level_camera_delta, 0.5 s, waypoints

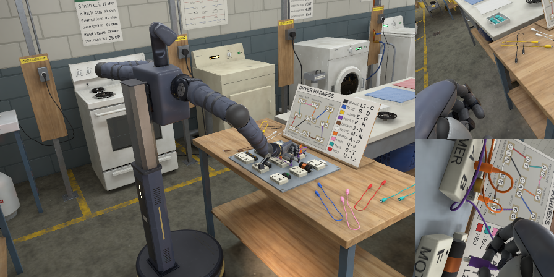R 389 794 1587, 88 45 -14, 19 -6 98, 0, tips 17 36 105, 19 56 107, 7 45 63, -10 42 56, -22 42 51. L -282 593 2293, 14 94 -31, -91 0 -42, 13, tips 17 -27 106, 18 -67 108, 6 -44 74, -10 -40 66, -21 -39 60. Base. Camera 865, -3 38 92, 100 8 0

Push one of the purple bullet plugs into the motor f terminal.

R496516500500500501500t504521487i505478484m500500500r500500500l500500501 L501500500t500500500i500500500m500500500r500500499l501500500
